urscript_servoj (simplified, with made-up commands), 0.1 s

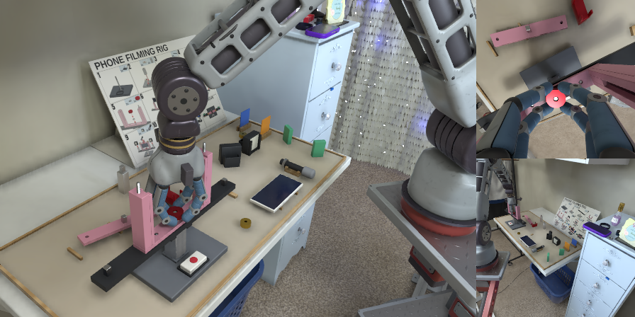R joints 3 34 99 -6 46 167, 855 -54 953, 2 -8 -100, -97 -24 0, 7, tips 18 -11 147, 18 11 147, -18 14 146, -18 -11 146. Torso joints 420. Base. Camera 940 519 1429, -28 -80 -52, -96 28 7
servoj([0.0594, 0.5934, 1.7227, -0.1099, 0.8028, 2.9166])
rq_move(241)
set_thumb([0.018, -0.011, 0.147])
set_index([0.018, 0.011, 0.147])
set_middle([-0.018, 0.014, 0.146])
set_ring([-0.018, -0.011, 0.146])
set_torso([0.420])
set_base([0.000, 0.000, 0.0000])

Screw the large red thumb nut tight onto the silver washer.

servoj([0.0631, 0.5865, 1.7302, -0.1020, 0.7919, 2.7084])
rq_move(213)
set_thumb([0.018, -0.019, 0.147])
set_index([0.018, 0.019, 0.147])
set_middle([-0.018, 0.020, 0.146])
set_ring([-0.018, -0.019, 0.146])
set_base([0.000, 0.000, -0.0002])
